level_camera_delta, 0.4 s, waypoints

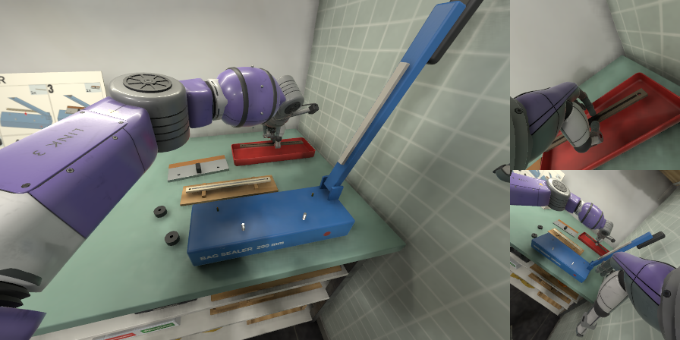R 217 75 46, 0 100 -1, -26 1 97, 96, tips 15 -12 123, 21 106 124, 4 106 125, -13 107 122. L 69 303 543, 0 100 0, 20 0 -98, 4, tips 18 -33 106, 19 -60 108, 6 -45 63, -10 -43 56. Base. Head 22 37. Camera 336, 0 61 80, 100 0 0

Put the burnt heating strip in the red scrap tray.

R500500500t500500500 L500529500500501500496t500494496i500507496m500500500r500500500 B500500500
